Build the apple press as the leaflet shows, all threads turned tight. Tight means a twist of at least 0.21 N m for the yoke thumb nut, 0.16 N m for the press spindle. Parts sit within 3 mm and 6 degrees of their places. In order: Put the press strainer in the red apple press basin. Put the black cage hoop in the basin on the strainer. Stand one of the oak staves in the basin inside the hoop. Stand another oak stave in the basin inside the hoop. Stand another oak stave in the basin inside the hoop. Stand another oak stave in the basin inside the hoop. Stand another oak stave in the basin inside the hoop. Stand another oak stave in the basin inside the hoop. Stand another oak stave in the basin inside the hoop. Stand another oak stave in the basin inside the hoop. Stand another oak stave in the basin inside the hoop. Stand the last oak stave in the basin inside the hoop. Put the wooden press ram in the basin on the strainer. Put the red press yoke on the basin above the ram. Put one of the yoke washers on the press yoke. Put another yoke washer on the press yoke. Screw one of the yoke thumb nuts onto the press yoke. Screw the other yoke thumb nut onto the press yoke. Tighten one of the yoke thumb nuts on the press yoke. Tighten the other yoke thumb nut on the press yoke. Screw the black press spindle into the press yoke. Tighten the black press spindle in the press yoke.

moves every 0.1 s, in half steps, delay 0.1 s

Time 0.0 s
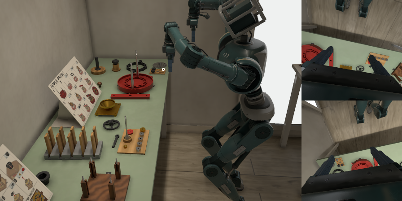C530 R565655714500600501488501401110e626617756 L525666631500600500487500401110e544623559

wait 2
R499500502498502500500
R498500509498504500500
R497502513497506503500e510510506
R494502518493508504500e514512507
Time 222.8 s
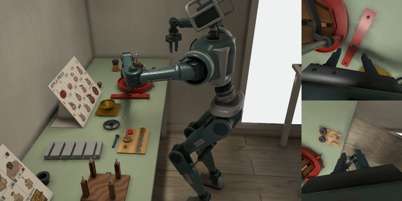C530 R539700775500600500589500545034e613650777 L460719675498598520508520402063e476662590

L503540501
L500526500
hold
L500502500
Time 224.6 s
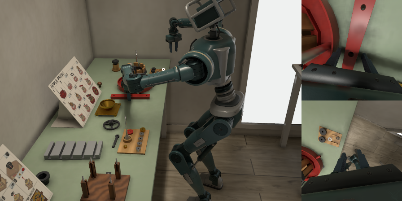C530 R539700775500600500589500545034e613650777 L461737676502598520494520402063e477671593

L500498500500500500460
L500500500500500500460
L500500500500500500460
L500500500500500500460
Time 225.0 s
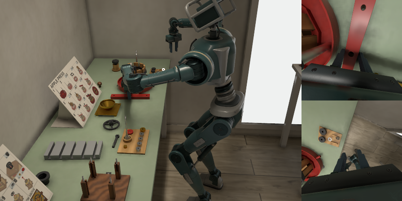C530 R539700775500600500589500545034e613650777 L461737676502598521494521402040e477670593

L499502498500500500490
L499488498500496500490e497486499
L499462498500492500490
L503430498500480500500
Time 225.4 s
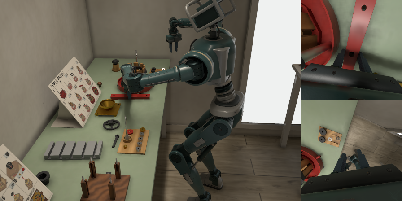C530 R538700775500600500589500545034e613650777 L460735676502598520497520402039e477668592

L508406495501464502500
L513400484501452502500
L521406474502446499500
L533420462502446499500
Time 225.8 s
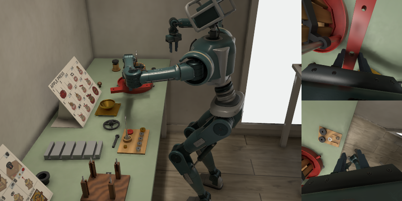C530 R538700775500600500589500545034e613650777 L463715673495598520529520406039e476659587

L541438454500450500500
L539466458500460500500
L528498470500474500500
L515512483500486500500
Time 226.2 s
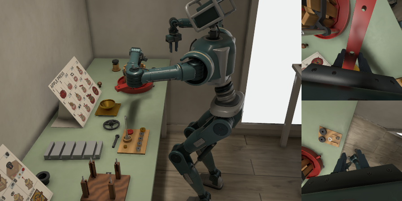C530 R539700775500600500589500545034e613650777 L470707665489598518554521418038e477656580

L507508493500494500500
hold
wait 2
R500498500 L500494500
R500488500e500488500 L500484500e500484500
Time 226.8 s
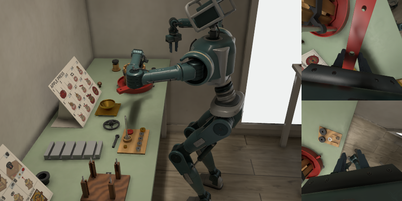C530 R538700775500600500589500545034e613650777 L472709663489598517557520421038e478657578

R500474500e500474500 L500472500e500470500
R502462499e500462500 L500458500e500458500
R502454499e500456500 L502450499e500454500
R501446502e500452500 L502440499e500448500
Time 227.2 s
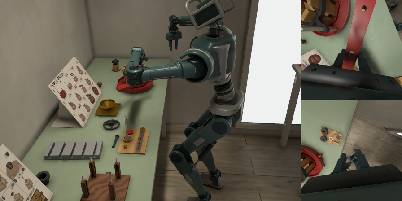C530 R538694775500600500589500546034e613642777 L471703663489598517557520421038e478649578

R501448502e500452500 L502444499e500450500
R500450500e500454500 L500446500e500452500
R500456500e500456500 L500452500e500454500
R500458500e500456500 L500454500e500456500
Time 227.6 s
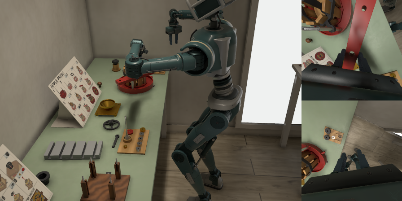C530 R539684775500600500589500545034e613635777 L472693663489598517557520421038e478641578

R502456499e500456500 L503452501e500454500
R502456499e500456500 L502452499e500454500
R500456500e500454500 L502452499e500454500
R500456500e500454500 L500454500e500454500
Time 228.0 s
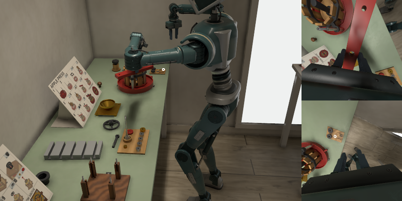C530 R539674775500600500589500546034e613625777 L472683663489598517557520420038e478631578

R500454500e500454500 L500450500e500454500
R502454499e500456500 L500450500e500452500
R500458500e500456500 L502456499e500456500
R500470500e500460500 L500466500e500460500
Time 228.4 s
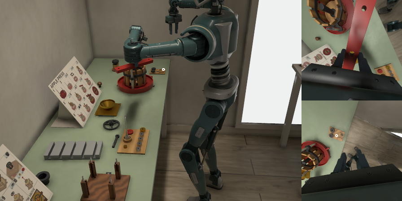C530 R538663775500600500589500545034e613613777 L472673663489598517557520420038e478619578

R500484500e500474500 L500480500e500474500
hold
hold
hold
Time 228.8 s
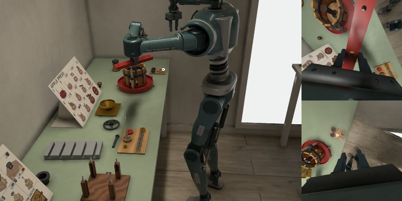C530 R538660775500600500589500546034e613610777 L472670663489598517557520420038e478616578

hold
hold
L498492530500490500500
L497490564500478500500
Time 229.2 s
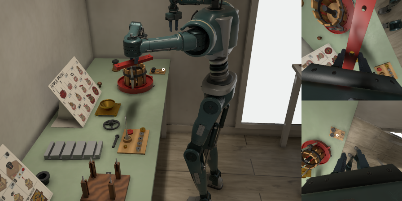C530 R538660775500600500589500545034e613610777 L471670665488598516559520422038e477616581

L495490594501466502500
R501500502 L494492607501456502500
L492492613501448502500
L493492617503442501500
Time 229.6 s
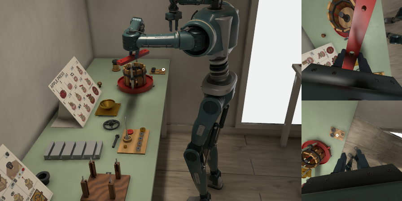C530 R538660775500600500589500545034e613610777 L470669684484598512578520440038e475615598

L491496618503442501500
L491500618501446502500
L492512605501454502500
L496522589501464502500
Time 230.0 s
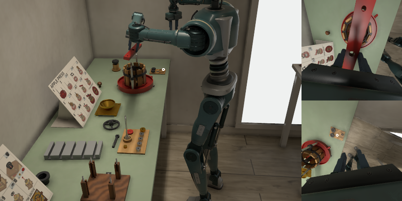C530 R538660775500600500589500545034e613610777 L468670709481598505595520477038e481615627

L497534550501480502500
L498538518
L497524499
L501506497
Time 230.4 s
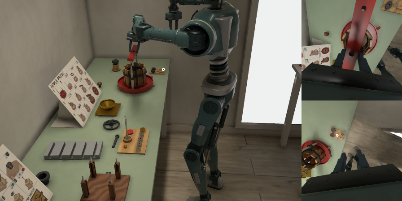C530 R538660775500600500589500546034e613610777 L468678718480598503597521489038e489619642

hold
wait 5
L500494500
hold
L502494499
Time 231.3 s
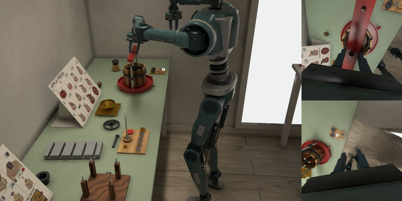C530 R538660775500600500589500545034e613610777 L468678718479598503597521489038e489620641

hold
hold
L500504500503500501500
L497510499504498499500
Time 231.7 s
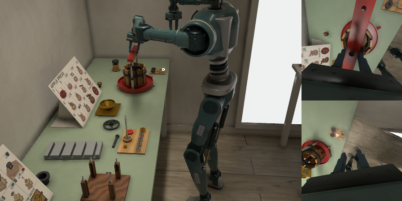C530 R538660775500600500589500545034e613610777 L468678718479598503597521489038e489620641

L497512499503498498500
L500508500502500499500
L502508499
L502512499
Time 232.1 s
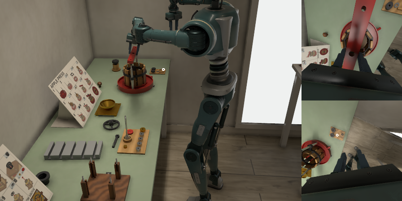C530 R539660775500600500589500545034e613610777 L468680718480598505597521490038e488621640

hold
hold
L500498500
L500484500
L500480500
